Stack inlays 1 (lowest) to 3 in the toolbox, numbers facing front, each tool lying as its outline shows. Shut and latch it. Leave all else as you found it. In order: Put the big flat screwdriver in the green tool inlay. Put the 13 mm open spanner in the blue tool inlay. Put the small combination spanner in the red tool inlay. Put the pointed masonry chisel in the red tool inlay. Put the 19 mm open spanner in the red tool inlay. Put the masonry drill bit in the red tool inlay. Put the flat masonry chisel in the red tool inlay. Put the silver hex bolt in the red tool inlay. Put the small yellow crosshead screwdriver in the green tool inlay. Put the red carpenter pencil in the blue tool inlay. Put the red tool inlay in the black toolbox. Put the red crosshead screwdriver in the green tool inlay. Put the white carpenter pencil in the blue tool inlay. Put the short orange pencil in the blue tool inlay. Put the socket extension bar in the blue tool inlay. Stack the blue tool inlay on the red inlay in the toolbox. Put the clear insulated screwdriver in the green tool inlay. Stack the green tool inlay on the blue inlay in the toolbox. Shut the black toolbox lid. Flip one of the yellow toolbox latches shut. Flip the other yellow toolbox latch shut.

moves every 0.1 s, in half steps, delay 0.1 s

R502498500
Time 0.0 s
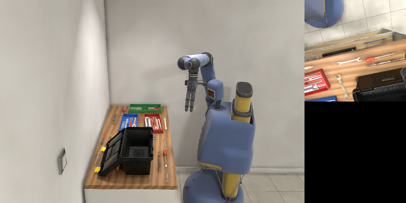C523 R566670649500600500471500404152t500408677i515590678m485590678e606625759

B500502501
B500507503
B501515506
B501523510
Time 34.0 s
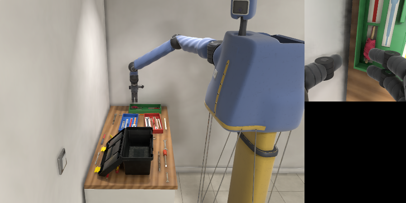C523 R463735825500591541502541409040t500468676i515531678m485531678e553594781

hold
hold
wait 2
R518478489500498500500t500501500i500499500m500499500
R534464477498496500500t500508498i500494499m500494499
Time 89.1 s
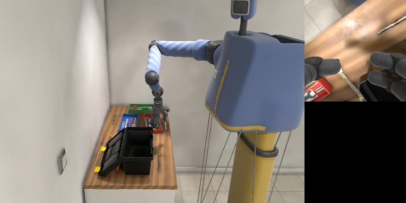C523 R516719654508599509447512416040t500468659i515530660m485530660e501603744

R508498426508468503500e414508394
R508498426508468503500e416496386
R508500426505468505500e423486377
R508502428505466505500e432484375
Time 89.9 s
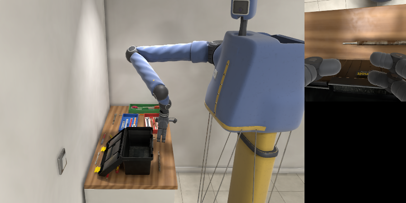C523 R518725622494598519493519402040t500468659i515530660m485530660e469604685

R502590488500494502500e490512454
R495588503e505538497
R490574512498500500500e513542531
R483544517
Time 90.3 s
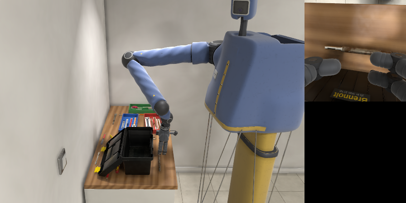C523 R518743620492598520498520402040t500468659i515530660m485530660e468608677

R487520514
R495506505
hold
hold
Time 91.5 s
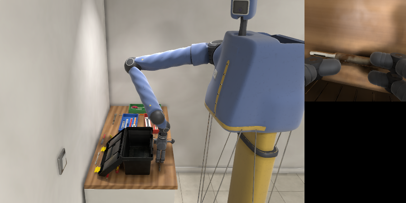C523 R514760623491598519502519402040t500468659i515530660m485530660e471619682

hold
Ri500501500
Rm500501500
Ri500502500
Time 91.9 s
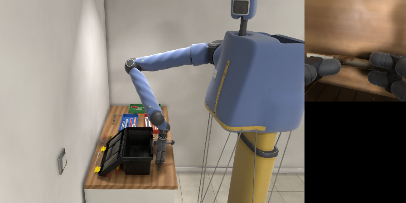C523 R514761623491598519502519402040t500468659i515530660m485530660e471620683

R502500498
R502502498
R502502498i500502501
hold
Rm500501501
Ri500502502
R504502499
R518502499
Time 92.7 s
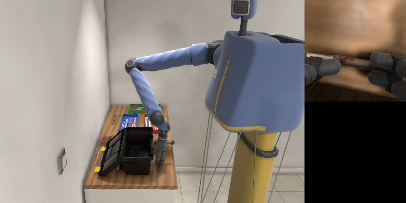C523 R514761623491598518502519402040t500468659i515530659m485530660e471620683

R533502499e500510488
R543502499i500502501m500502502e499514482
R545502499t500501500e501518482
R542502501
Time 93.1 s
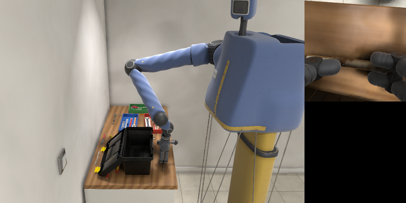C523 R522761623490598518502518402040t500468659i515531661m485530659e471622679

R536502500
R522502500
R510500500i500501500m500503502
R506486501497500495500
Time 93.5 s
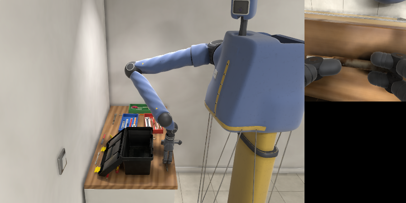C523 R526761623490598518502518402039t500469659i515531661m485530660e471624678

R504470501489500492500t500499500m500503502
R500452502483500491500i500499499m500500501
R500444502479500490500m500499499
R502452500481500491500m500498499e541474627
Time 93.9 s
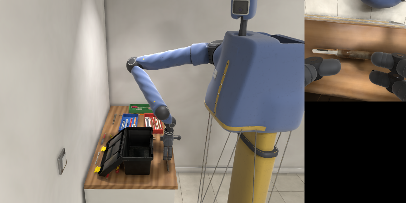C523 R526752623497600507502507400041t500468659i515531660m485532661e475617697

R500464498485500493500e546496609
R500480498e533506568
hold
hold
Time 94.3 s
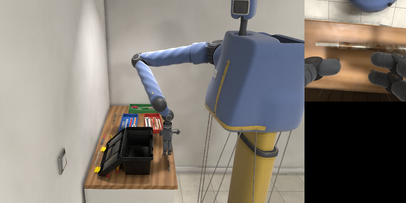C523 R526747623500600500503500400041t500468659i515531660m485531661e480617710

hold
hold
hold
hold
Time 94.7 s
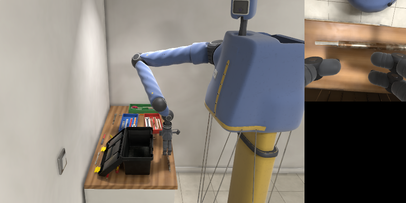C523 R526747623500600500503500400041t500468659i515531660m485531661e481617710

R504500501
hold
R502498498
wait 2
R505498493500486500500t500508500i500492500m500491499
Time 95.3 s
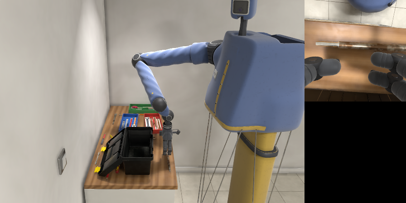C523 R526748623500600500503500400041t500468659i515531660m485531661e481617711

R509498485500470500500t500502500i500499500m500498499
R510498477500454500500t500506498i500495499m500495498
R513498474500442500500t500502500i500495500m500495500e485496469
R515498472500438500500i500495500m500496500
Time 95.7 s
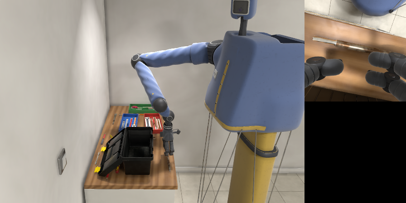C523 R528748620500600500530500405031t500473658i515527660m485526659e478617704

R515496472500436500500t500502501i500496501m500496501
R515496472500436500500t500503500i500497500m500497500
R515498470500436502500t500504500e487502459
R515498470500436502500t500502499i500498499m500498499e485498457
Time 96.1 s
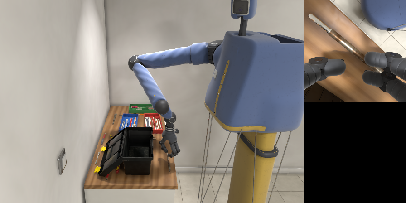C523 R531748614500600500572500430023t500476659i515521660m485521660e474618694

R513498470500436500500t500507496i500493497m500494497e487496459
R513498472500434500500t500500499i500499500m500499500
R513498474500436500500t500504499i500497499m500497499
R510502477500442500500t500498502i500503502m500503502
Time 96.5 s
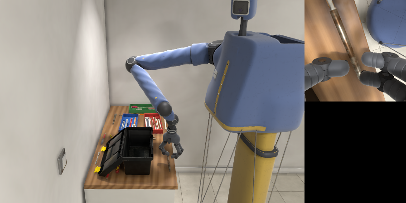C523 R533748608500600500597500475015t500480656i515518659m485518658e471618684

R505508485500452502500
R494514501500472502500
R485518516t500499501e508496534
R490512512500498500500e507496530
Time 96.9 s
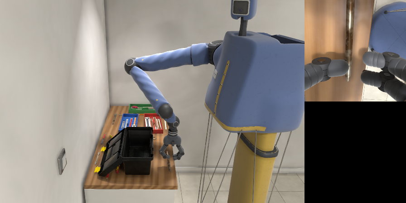C523 R533750607500600500600500504018t500479658i515520660m485520660e471619684

R497502504
hold
hold
hold
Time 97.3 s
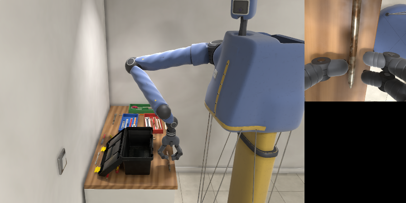C523 R531752608500600500600500504019t500478659i515520660m485520660e472619685

hold
R500498498
hold
hold
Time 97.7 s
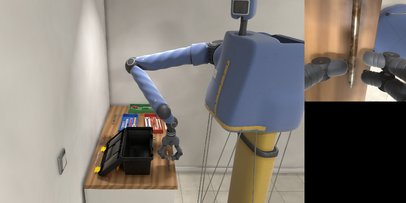C523 R531752608500600500600500504019t500478659i515520660m485520660e472619685

hold
R501518494500502500500
R499540492e519546521
R499544494e529564535
R499536496500502500500e523548530
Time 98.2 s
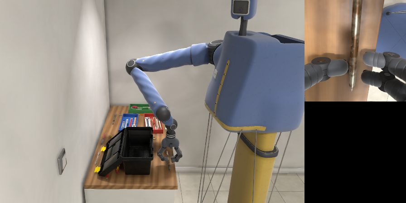C523 R531758607500600500600500503019t500478659i515520660m485520660e475627688

R500530498
R500522498
R502512498
hold
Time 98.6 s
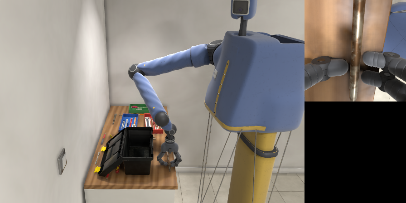C523 R530763607500600500600500503019t500479658i515520660m485520660e477631689

hold
R502498498
R502494498t500504501i500497501m500496501
Rt500505500i500495500
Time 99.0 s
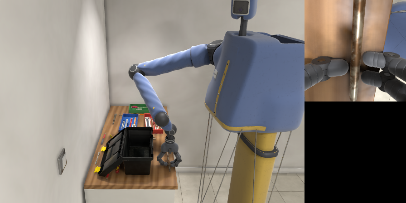C523 R530763607500600500600500503018t500479659i515520660m485519660e477631689

Rt500505500i500495500m500495500
Rt500499500i500495500m500494500
Rt500499500i500499500m500499500
Rt500505496i500496497m500496497
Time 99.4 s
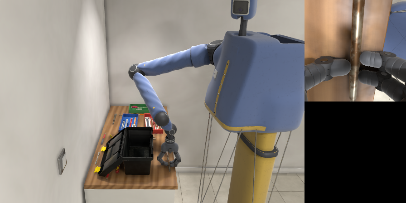C523 R531763607500600500600500503011t500481659i515515661m485515661e477631689

Rt500513493i500492495m500492495
Rt500516490i500489493m500489493
R502496498t500514492m500489494
R502490498i500489495m500488494
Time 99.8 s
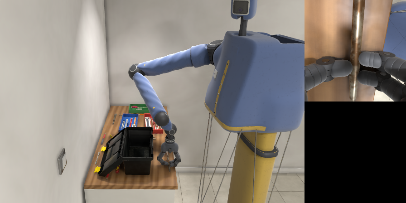C523 R530763607500600500600500503007t500484657i515514659m485514659e477631689

R502480498t500514492i500488495
R502464498m500488495
R502452498t500515491i500488494
R502450498
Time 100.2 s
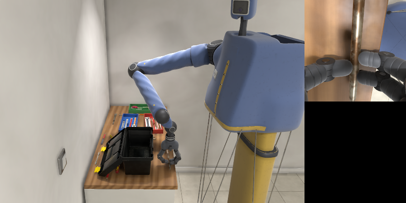C523 R530756607500600500600500503006t500484658i515513660m485513660e475627690

R502456498
R502472498
hold
hold
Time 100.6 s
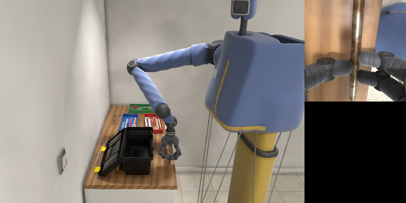C523 R531750607500600500600500503006t500485658i515513660m485513660e474623689

hold
R512478502
R524460512e493472503
R530458540
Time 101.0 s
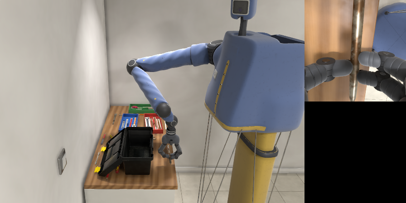C523 R533746608500600500600500503006t500485658i515513660m485513660e473620689

R531464568502498500500
R531478591
R526490598
R522496597e564488635
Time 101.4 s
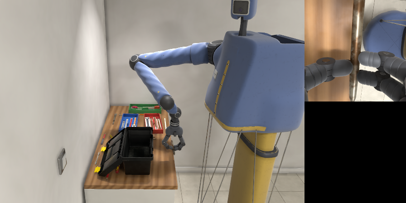C523 R539742627500600500600500503006t500485658i515513660m485513660e480617710

R520498595502498500500e569478633
R518498588e570466625
R514496584e580464625
R509496581e594468626
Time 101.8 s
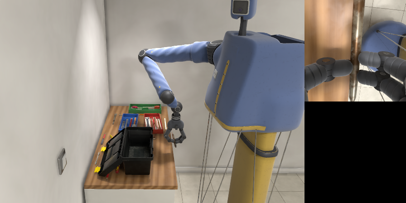C523 R542742648500600500600500504006t500485658i515513660m485513660e496612736

R502496582e609468624
R498496581502498500500e618468619
R494496582e623464610
R490498582e625462600
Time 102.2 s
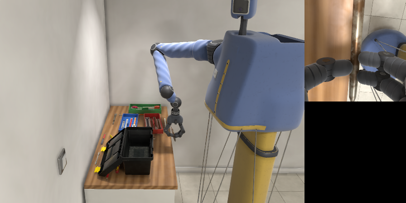C523 R542742666500600500600500505006t500485658i515513660m485513660e520605761

R482496584e632464593
R473496589e634464582
R469496590502498502500e636472572
R463496589e632486557
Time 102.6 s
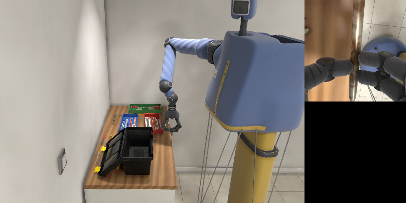C523 R536742686500600500600500506006t500485658i515513660m485513660e548598779

R457498588e616490546
R450496589i500487492
R447496586502498500500
R443496584
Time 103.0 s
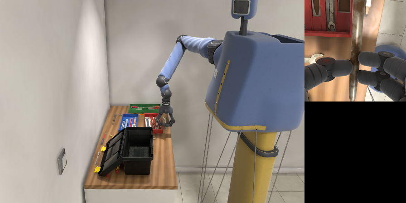C523 R525742707500600500600500507006t500485658i515513660m485513660e568595786

R445496584
R447496584
R447496582502498502500
R450496579
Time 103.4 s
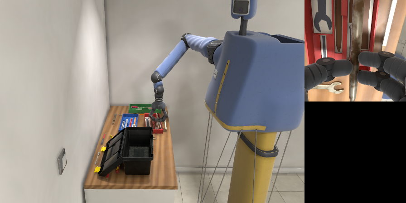C523 R513742726500600500600500508006t500485658i515513660m485513660e576593787

R456494566
R470494548
R483496526
R494496509
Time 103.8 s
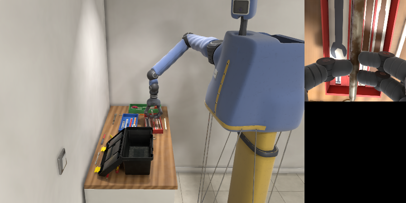C523 R505742737500600500600500508006t500485658i515513660m485513660e577592788

hold
hold
hold
hold
R502498498496500499500
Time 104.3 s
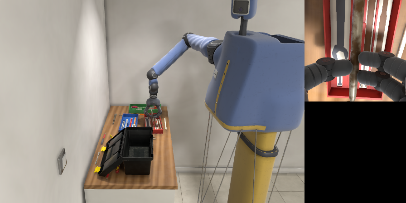C523 R505742737500600500600500508006t500485658i515513660m485513660e577592788

R502500498490500498500
R502502500486500498500
R502502500486500500500
R500500500486500500500
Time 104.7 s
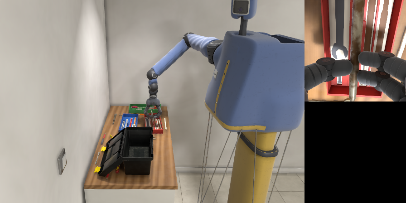C523 R505743737501600492600499508006t500485658i515513660m485513660e579592788

R502500500486500500500
R500500498486500500500
R502502500486500498500
R502508500488500498500
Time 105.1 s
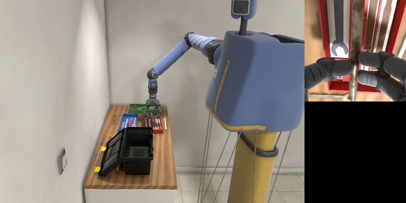C523 R505744737502598481600499508006t500485658i515513660m485513660e580591788

R502516498492500501500
R502520498
R502522498
R502522500
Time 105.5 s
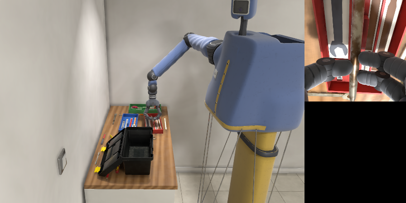C523 R505749737503597476600499508006t500485658i515513660m485513660e578592788

R502520500t500511492i500490494m500491496
R502510498500500500500t500504498i500496498m500497499
Rt500499500i500501500m500501500
R502496498t500498500i500502500m500502500
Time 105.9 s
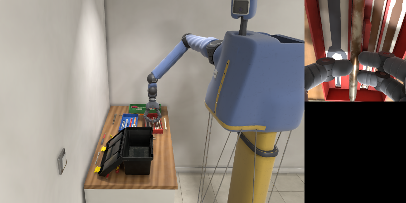C523 R505753737503597475600499508007t500484659i515513660m485513660e576593787

Rt500497500i500504500m500504500
Rt500496500i500505500m500505500
hold
hold
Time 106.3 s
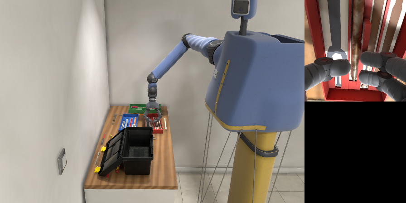C523 R505753737503597476600499508013t500481659i515517660m485517660e576593787

hold
hold
R502478500502500500500
R501458506506500501500t500496500i500504500m500504500
R501456520514500502500t500488502i500512500m500512500
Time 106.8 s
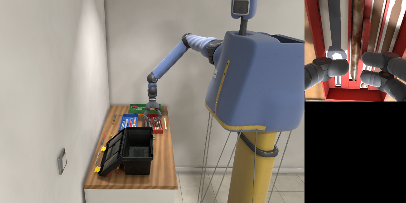C523 R505750738503597477600499508016t500480658i515519660m485519660e579592788

R500464536524500502500m500511500
R501468545530500501500t500492500
R498470548534500504500
R500474547534500504500t500499499
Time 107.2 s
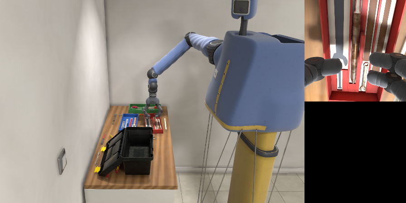C523 R504742747500600495600500508039t500468659i515530660m485530660e582590789

R501474545530500501500
R500478535524500502500
R501486520518500501500
R500492510
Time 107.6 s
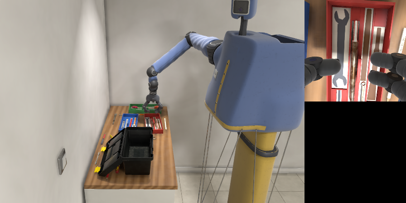C523 R504738756498599513600500508040t500468659i515531660m485530660e582590789

R500494502504500501500
R502496498
hold
hold
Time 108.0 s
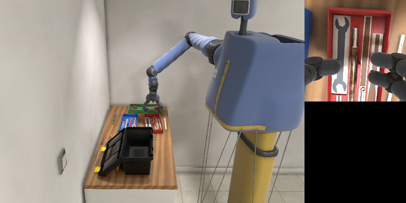C523 R504737757498598517600500508040t500468659i515531660m485530660e582590789

hold
R497498481500488500500t500506500i500495500m500495500
R493498460498472500500
R486496439496458499500m500495500
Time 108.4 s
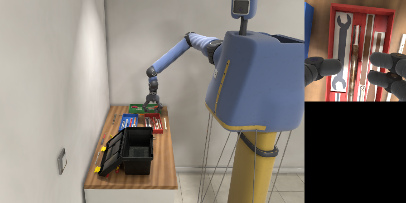C523 R503738753497599516598500519033t500472659i515527660m485527660e580591788

R482496424494448497500t500503500i500495500m500495500
R480496417494442497500i500495500m500496500
R478496417494438497500t500502499m500497500
R476496415494438497500t500499499i500500501m500499500
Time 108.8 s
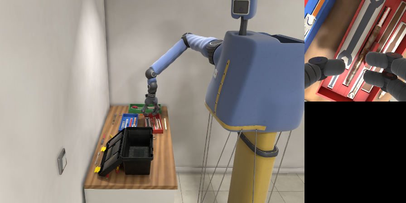C523 R498737736493599510581499559025t500475659i515522660m485522660e572593787

R478496415495440495500t500502498i500498499m500497499
R478498415495440495500t500502500i500499500m500499500
R478498415495440495500i500498499m500498499
R478496415495440493500t500501501i500500501m500501500e433512476
